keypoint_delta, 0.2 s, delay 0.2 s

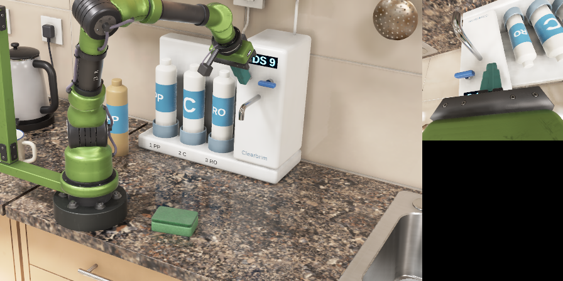R 99 551 1634, 34 80 50, -83 -1 56, 0. Camera 831, 1 40 91, 100 -3 0

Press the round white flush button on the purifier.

R484499474497503497497503497
